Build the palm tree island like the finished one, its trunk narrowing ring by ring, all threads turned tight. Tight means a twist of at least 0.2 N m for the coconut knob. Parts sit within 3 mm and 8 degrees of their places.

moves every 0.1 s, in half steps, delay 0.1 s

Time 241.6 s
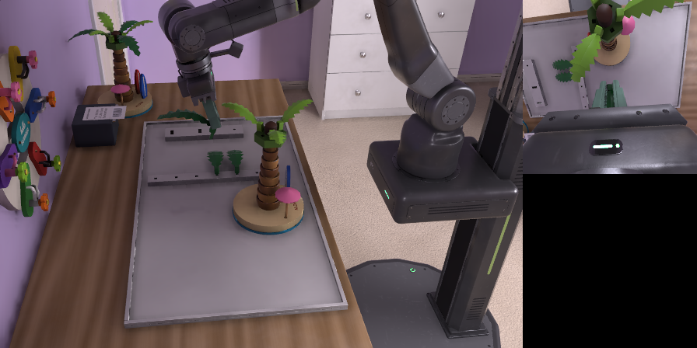C535 R482644507528596505517501401011e550555518

R605470498515442463500
R598488506515448467500
R568506508512464477500
R533518506509480487500
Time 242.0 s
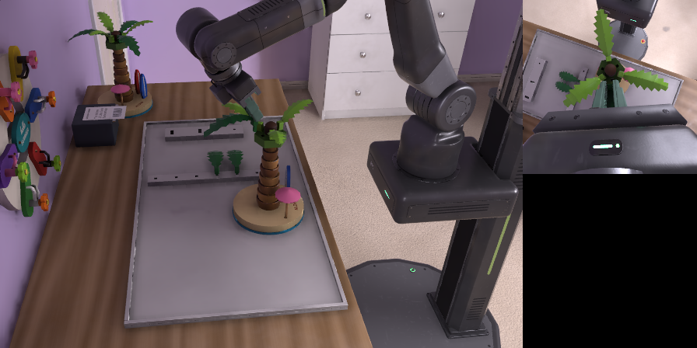C535 R502639506544585529556500417011e557551513

R511516506504492493500
hold
R502498501500500500500
R502498501
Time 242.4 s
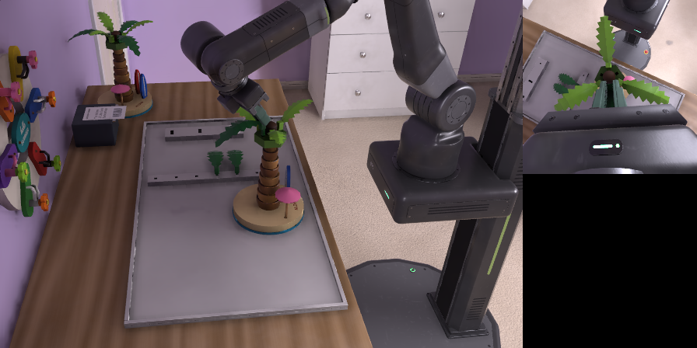C535 R504642507546582534560500420011e557552511

hold
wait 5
R503500504
hold
hold
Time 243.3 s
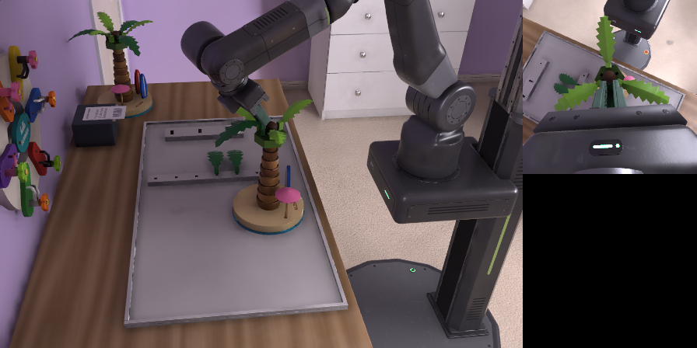C535 R504642507546582534560500420011e557552511

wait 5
R501498503
R501502503
R501506503500498500500
R502510501
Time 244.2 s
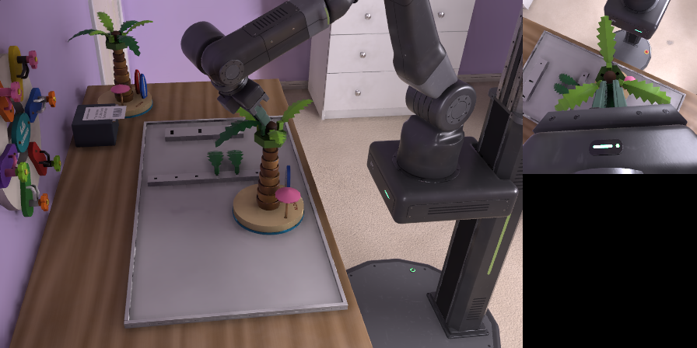C535 R504643507546582534560500420011e557552511

R502510501
R502510501
R502510501
R504510502
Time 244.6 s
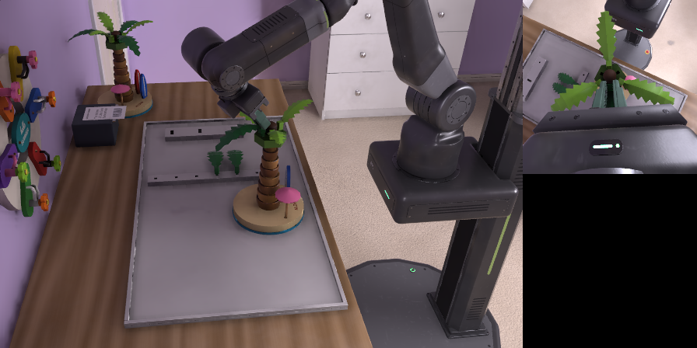C535 R504645507545582535561500421011e556553510

R504508502
R502506501
hold
hold
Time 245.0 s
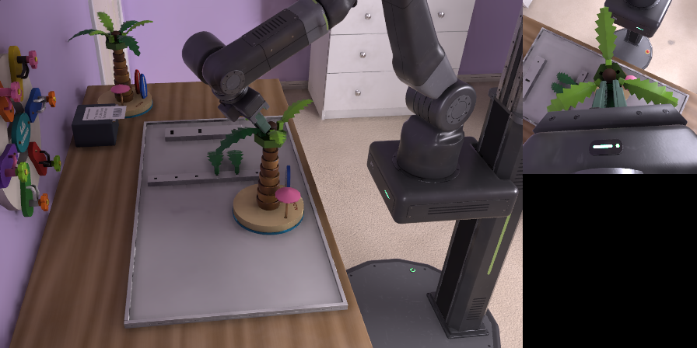C535 R504647507546582535561500421011e555553510

hold
R502500501500500500510
R502500501500500500505
hold
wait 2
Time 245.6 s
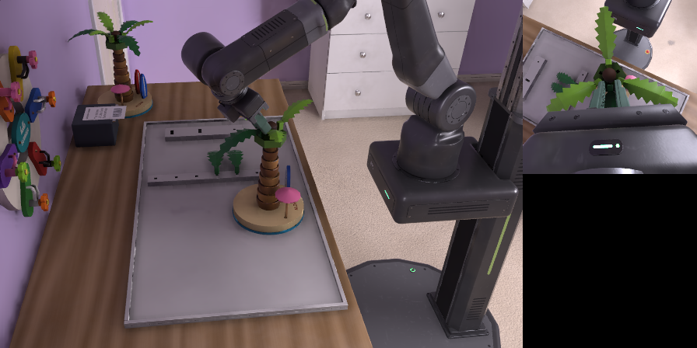C535 R504647507546582535561500421016e555553510

hold
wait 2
R490478493
R477458483499504502506
R460446477494516508500
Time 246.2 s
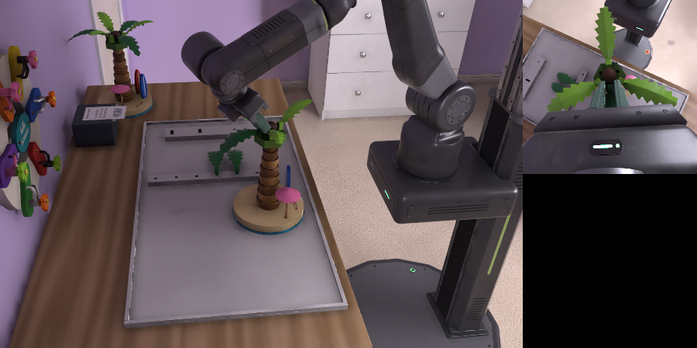C535 R504645506546582535561500421016e555554510

R447446477489528517500
R430462486487538525500
R420486501488546528500
R415518524488554532500
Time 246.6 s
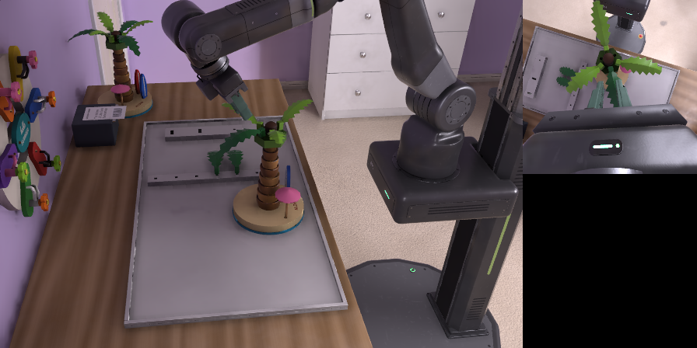C535 R492635502541589522545501411022e553554512

R418542541490562536500
R433560555494568533500
R446570564499572529500
R461576570502574522500
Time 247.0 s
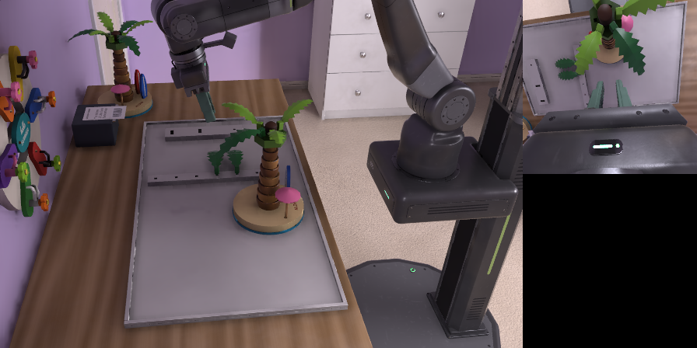C535 R475643509524597501503500400022e548555519

R474578572502576513500
R487580572500576500500
R496580572494576490500
R505578568484572483500
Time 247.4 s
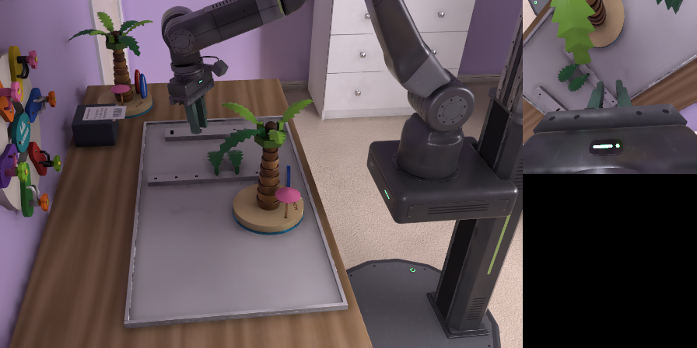C535 R469660524514599492449500414022e542558527

R511574565475570478500
R516572560466566478500
R520572558461562480500
R523570555459556483500
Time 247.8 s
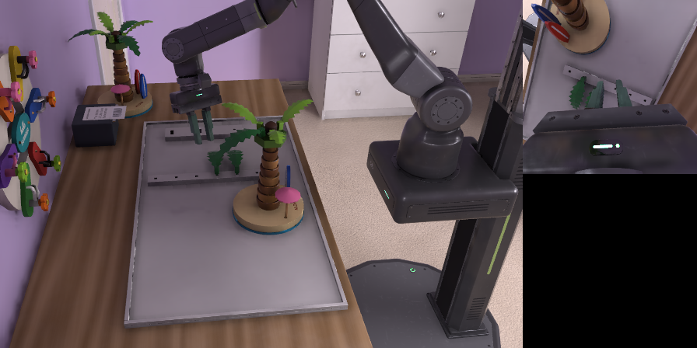C535 R470676538518593467413499451022e532566540

R525566547462548487500
R521552529472534492500
R514534512483520498500
R508516502491510500500
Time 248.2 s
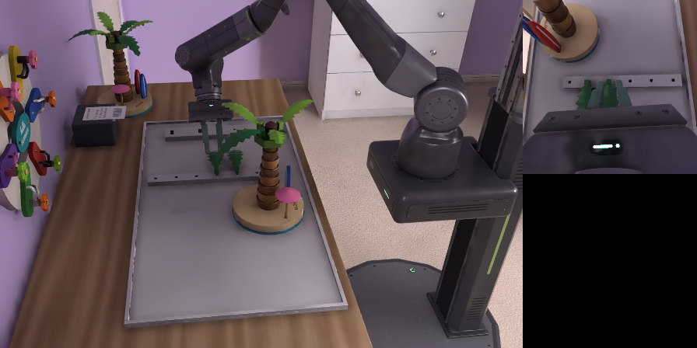C535 R475690548510578439401500484022e526575557

hold
hold
hold
hold
R502498496
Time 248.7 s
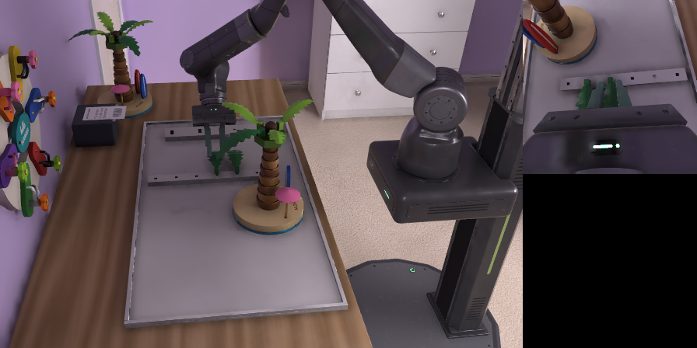C535 R475692548507576435401500489022e526576559

hold
R502498496
hold
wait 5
R502512488
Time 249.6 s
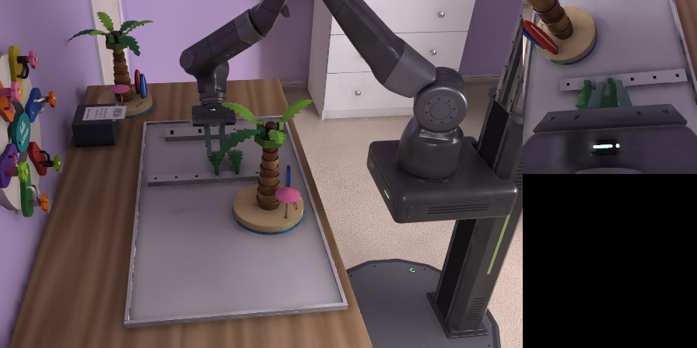C535 R475692548507576435401500488022e526576559

R504524475
R504526475
R505518482
R503508490
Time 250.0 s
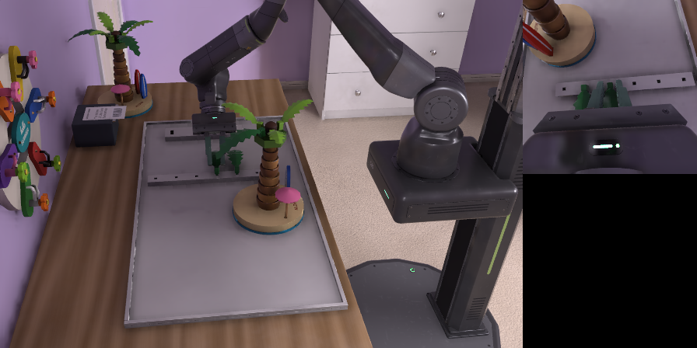C535 R476697544508576435401500488022e524578557

hold
hold
R503498499500500500478
hold
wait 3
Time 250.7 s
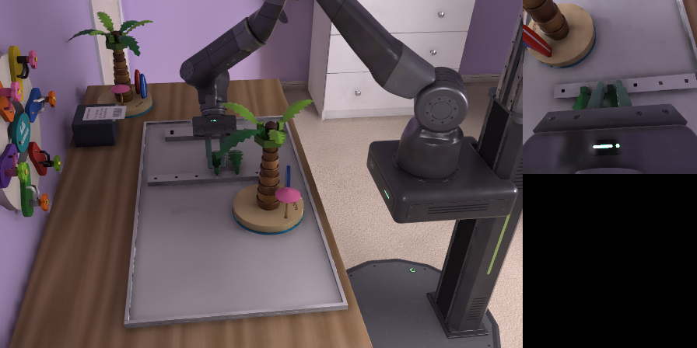C535 R476698543508576435401500488022e523578557

hold
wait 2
R502476501
R502452501
R501436503
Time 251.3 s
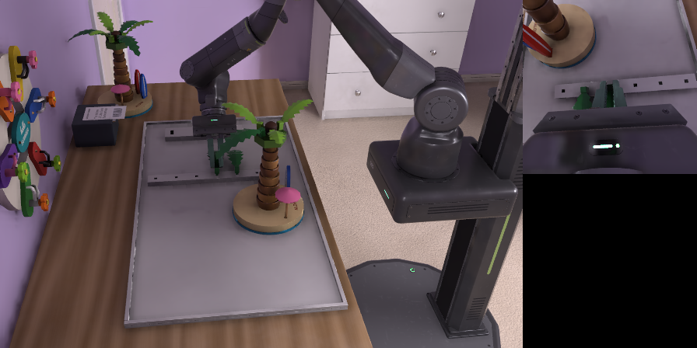C535 R476696543508576435401500489011e524577556

R502432501
R507422504502500501500
R515412506
R535400507502498501500
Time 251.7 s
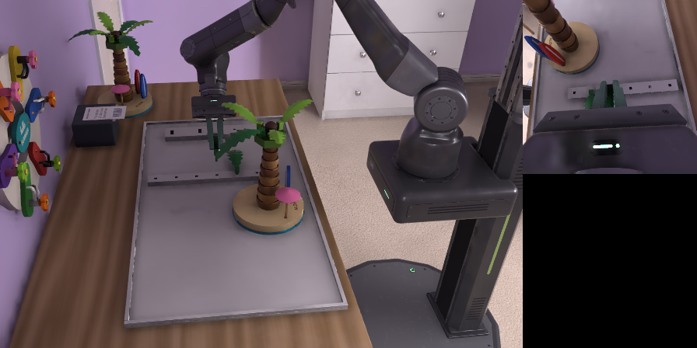C535 R476682544507576436401500489011e531569555

R552394504504498500500
R569396498
R579404487504500500500
R583414471504498500500
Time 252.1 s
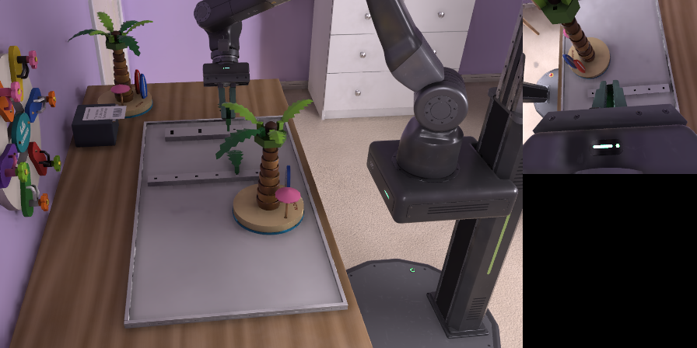C535 R486660545507578438401499488011e548554552

R581422452505498498500
R571436429505498498500
R560450412504498500500
R540472401
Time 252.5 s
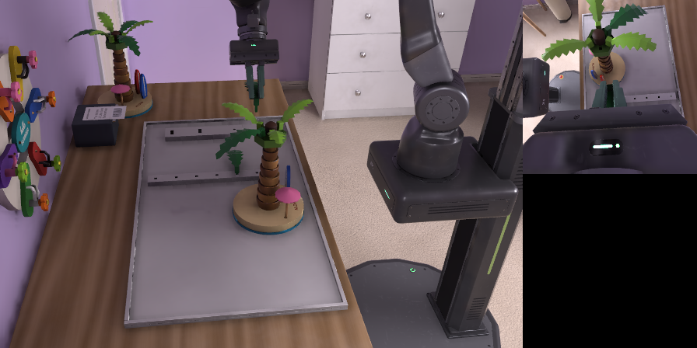C535 R502644535507580441401500488011e570542544

R522490406502500501500
R507504431
R501512460
R499510484500500500500
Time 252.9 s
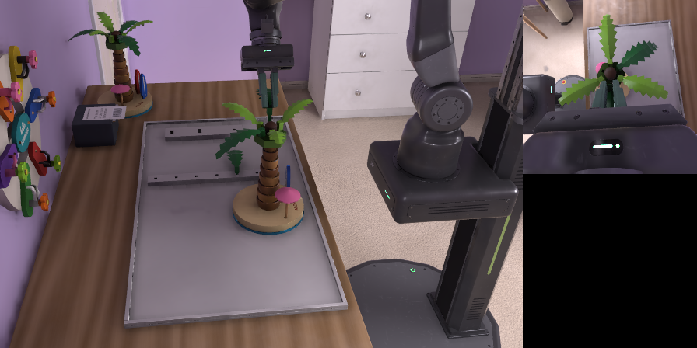C535 R508641516507582443401500487011e580539538

R500504496
hold
hold
hold
hold
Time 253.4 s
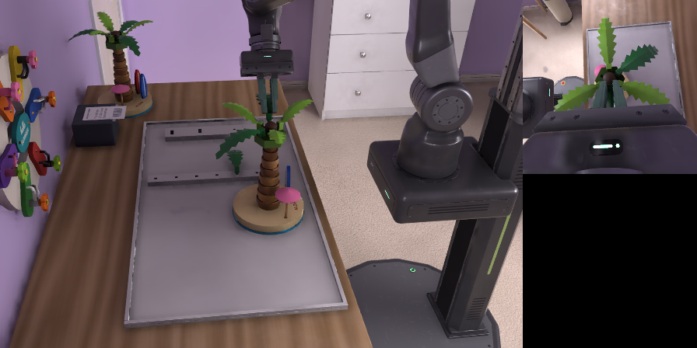C535 R508642514507582443401500487011e579539537

R502500501
hold
R502500501
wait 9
R501500503500502500500
R503502504
R504506502
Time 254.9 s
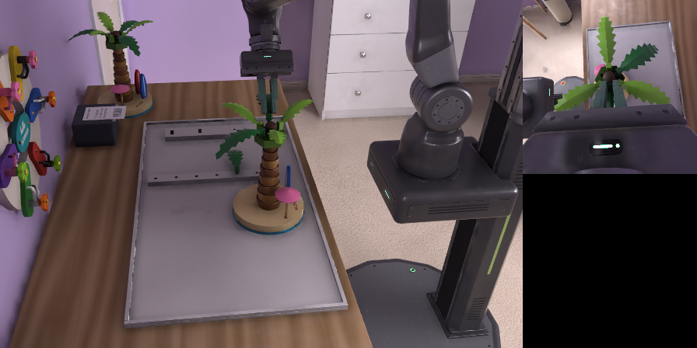C535 R508642515507582443401500488011e579539537

R503508499
R500510500
R500510500
R500510500
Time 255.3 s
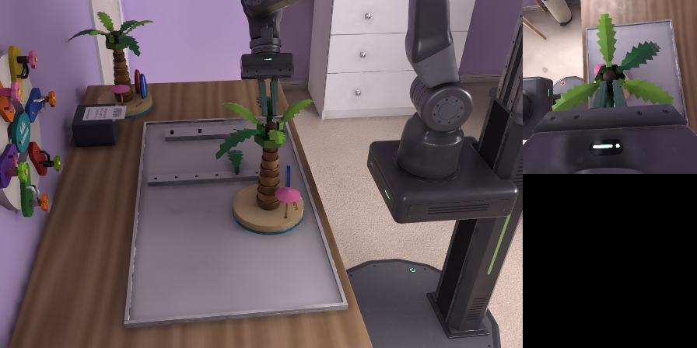C535 R508644515507581442401500488011e578540537

R502510501
R502510501
R502508501
hold
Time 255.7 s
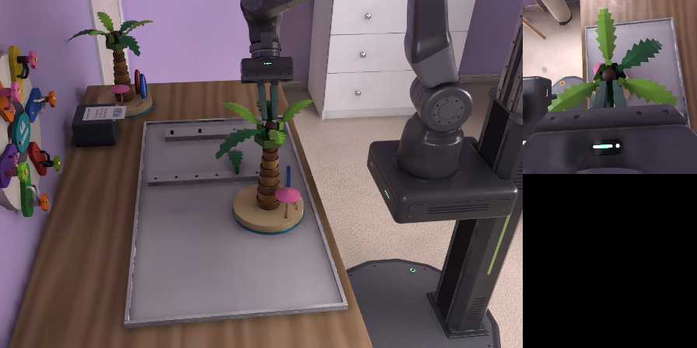C535 R508647515507581442401500488011e576540537

hold
hold
R502500501500500500510
R502500501500500500505
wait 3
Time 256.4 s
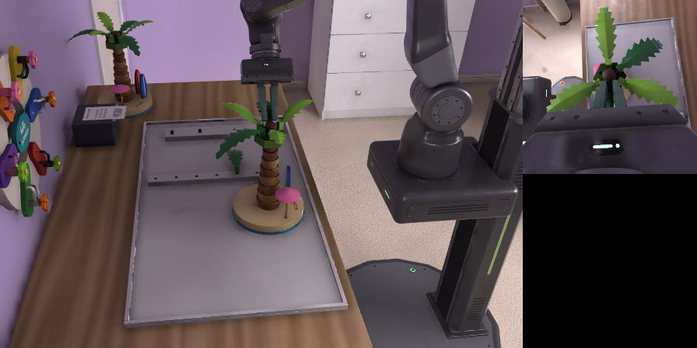C535 R508647515507581442401500488018e576540537

hold
hold
hold
hold
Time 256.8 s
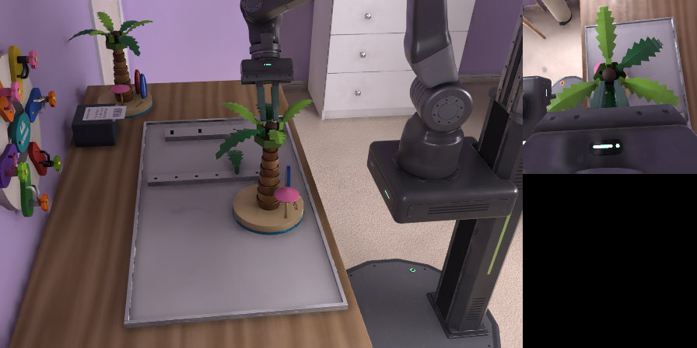C535 R508647515507581442401500488016e576540537

hold
R500480513
R496460529500500500506
R494448546
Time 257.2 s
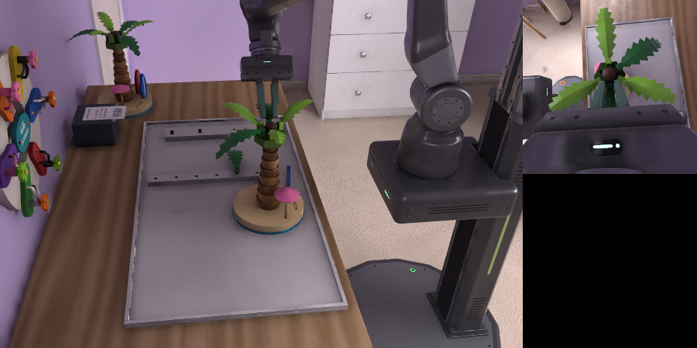C535 R507644517507581442401500488016e576540537

R488454557
R478476572498500499500
R471504586
R464536592496500500500
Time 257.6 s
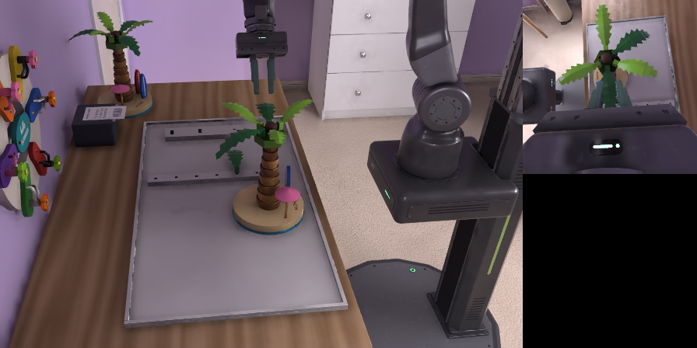C535 R504637530507581442401500488022e577540541

R460558590496500500500
R460578581496500500500
R463590571496500500500
R467602555
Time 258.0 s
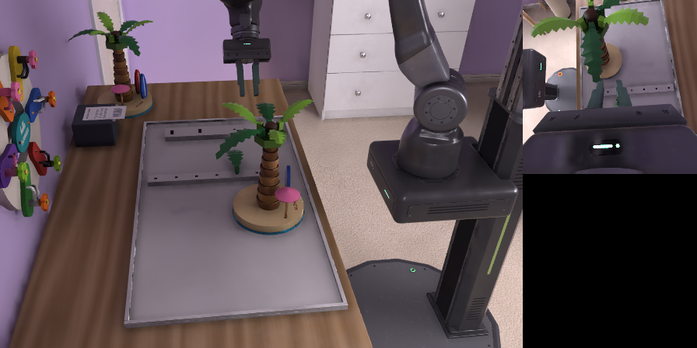C535 R495651549508579439401500488022e561547550

R470608541497500501500
R475614518497502501500
R480616499497502501500
R491606477498500499500
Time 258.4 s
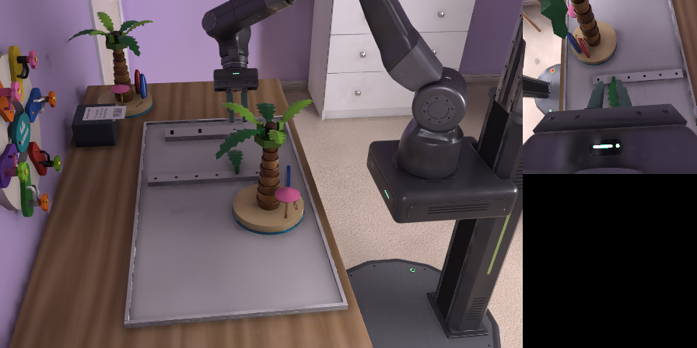C535 R489674556507577437401500488022e543560560

R498590465498500499500
R502560465
R504534475
R503512486
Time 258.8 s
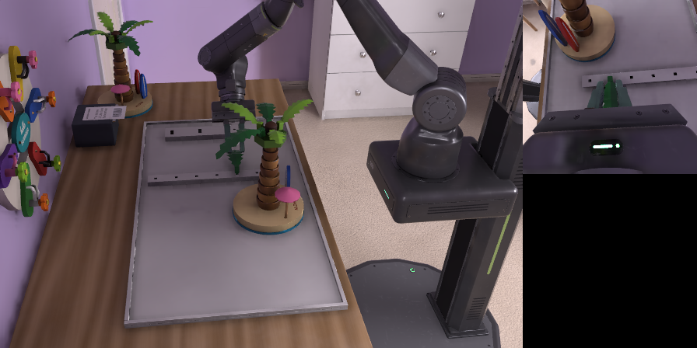C535 R488691550508576435401500488022e531570561

hold
hold
R502498501
hold
hold
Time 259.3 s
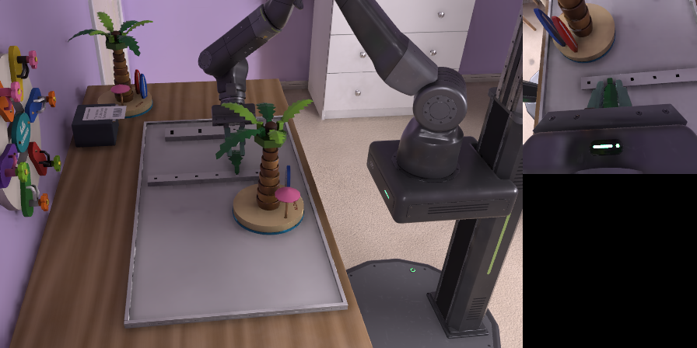C535 R488692549508576436401500488022e531571560

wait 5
R505512487
R506524476
R504524475
R503518481
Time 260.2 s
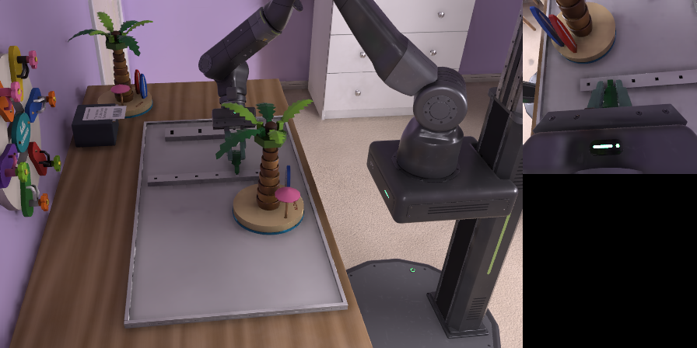C535 R488695547508576436401500488022e529572559

hold
hold
hold
R503498499499500502478
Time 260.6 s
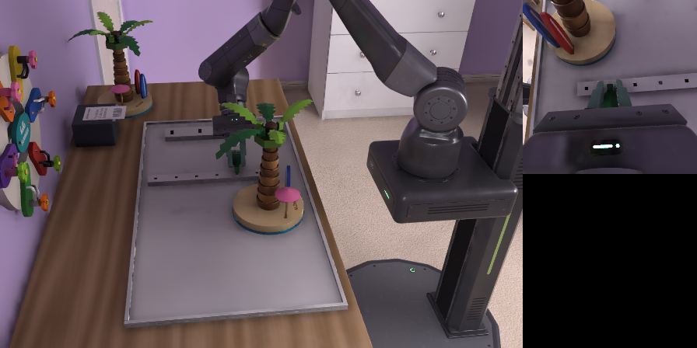C535 R489698545508576436401500488022e528573558

R501500498
R501500498500500500500
hold
hold
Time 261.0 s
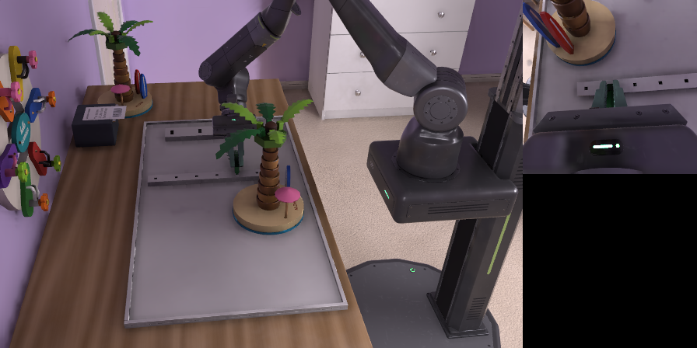C535 R489698544508576435401500488011e528573558

hold
hold
hold
hold
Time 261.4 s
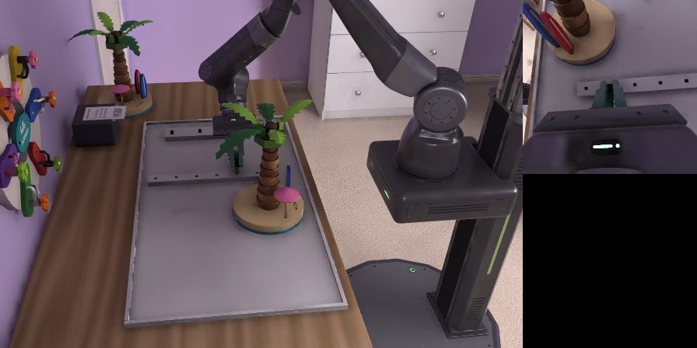C535 R489698544508576435401500488011e528573558

hold
R504498497
hold
hold
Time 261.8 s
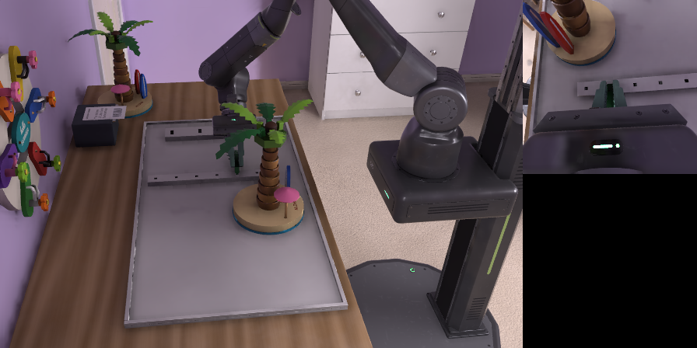C535 R489698544508576436401500488011e528573558

hold
R501474498
R503450499
R502436501
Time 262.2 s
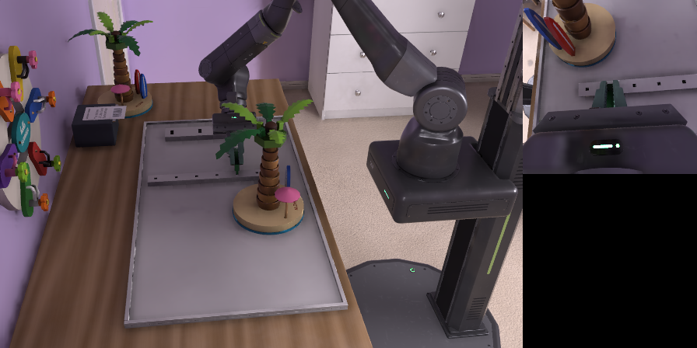C535 R489694544508576435401500488011e529572558

R503434504502496501500
R504430505510476503500
R509430505520454506500
R512430504527438509500
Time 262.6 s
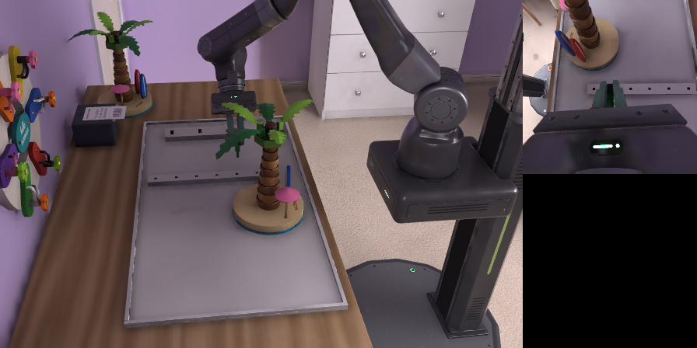C535 R489680546514579440403499477011e536564555

R512432504528430512500
R512432504526428516500
R511436501523428517500
R511440497519426519500
